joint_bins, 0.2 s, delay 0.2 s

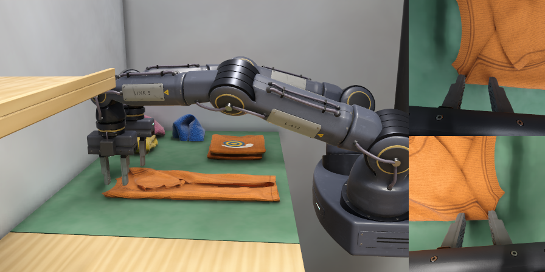R joints -13 77 22 21 -38 89 -68, 674 -30 826, 0 5 -100, 100 0 0, 34. L joints -4 70 20 30 -35 86 -74, 679 120 826, 0 -5 -100, -100 0 0, 35. Torso joints 401. Base. Camera 334 1092 1192, 12 -96 -25, -99 -12 -2

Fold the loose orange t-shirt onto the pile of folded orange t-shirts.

128 129 128 127 128 128 128 80 128 128 128 128 128 127 128 81 128 128 128 128
